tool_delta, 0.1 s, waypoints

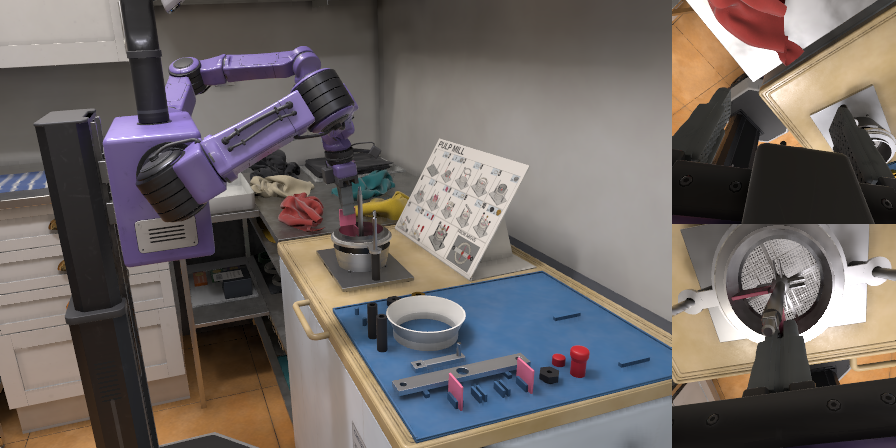R 11 405 1309, 11 99 3, 29 0 -96, 3. L -92 275 1624, 0 100 0, 89 0 -46, 94. Base. Camera 567, -1 32 95, 100 5 0

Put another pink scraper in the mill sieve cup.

R498500520500500500497 L500500500500501501500 B500500500
